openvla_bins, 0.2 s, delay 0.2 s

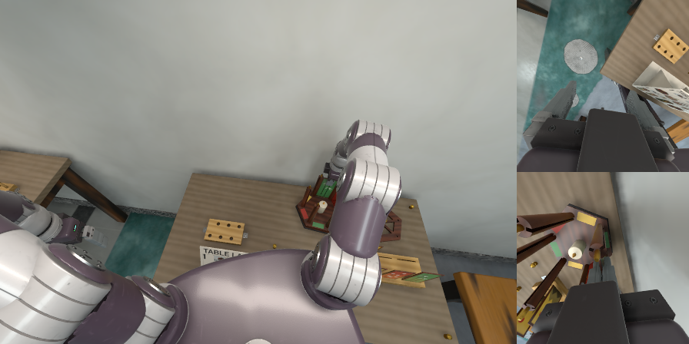R 319 44 988, 0 55 83, 26 -80 53, 6. L -480 203 604, 1 57 82, 98 -17 11, 94. Base. Camera 1019, 0 -56 -83

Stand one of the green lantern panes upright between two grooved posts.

128 128 128 128 128 128 55 128 128 128 128 128 128 255 128 128 128
